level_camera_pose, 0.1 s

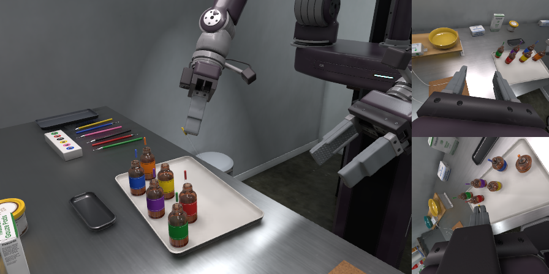R -30 250 620, -24 80 -54, -13 53 84, 3. L 180 226 422, -78 59 -23, -26 3 97, 60. Camera 1252, 0 40 92, 100 1 0
R493562405476580446487553584003 L545557355422559477474503597060

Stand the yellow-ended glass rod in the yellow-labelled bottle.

R491560405468580449475545586000
